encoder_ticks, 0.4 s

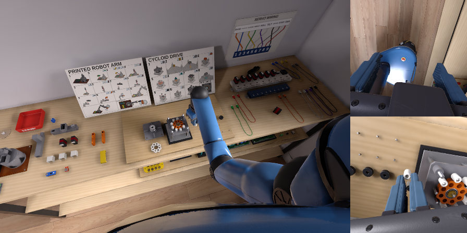R joints 3 16 85 0 -101 -23, 534 -242 972, 0 -1 -100, -34 94 -1, 11. L joints 86 -2 115 0 -113 0, 102 548 1012, 0 1 -100, 100 -8 0, 94. Torso joints 845. Base. Head -15 57. Camera 98 -18 1758, 53 -14 -84, -26 -97 0
2084,2231,3015,2045,900,1784,11,3028,2025,3358,2048,766,2043,94,845,0,0,2048,1879,2695

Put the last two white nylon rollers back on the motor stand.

2007,2289,2973,2047,883,1861,0,3029,2025,3358,2048,766,2042,94,845,0,0,2048,1880,2695
